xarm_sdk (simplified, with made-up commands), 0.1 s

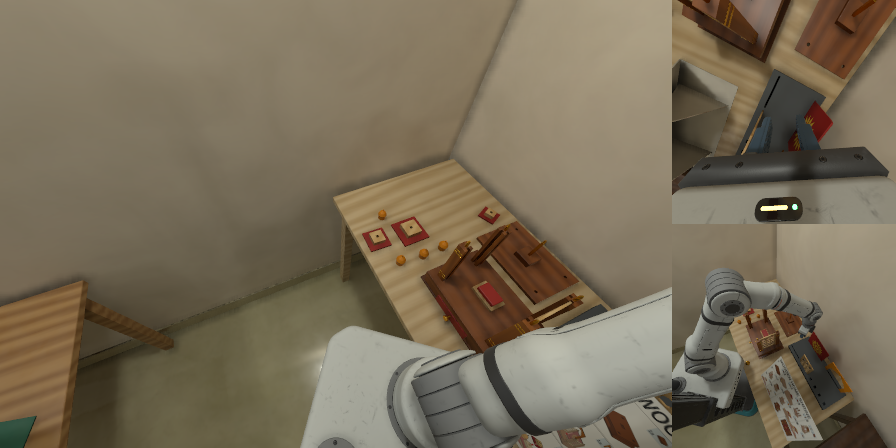R 355 -455 264, 0 0 -100, 94 -33 0, 34. Base. Camera -5 169 819, 57 15 -81, 26 -97 0
arm.set_servo_cartesian([354.6, -454.8, 263.8, -179.8, -0.2, 70.7])
arm.set_gripper_position(260)
base.move(0.0, 0.0, 0.0)

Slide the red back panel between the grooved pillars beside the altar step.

arm.set_servo_cartesian([370.2, -508.7, 243.6, -179.8, -0.2, 55.7])
base.move(0.1, 0.0, 0.0)
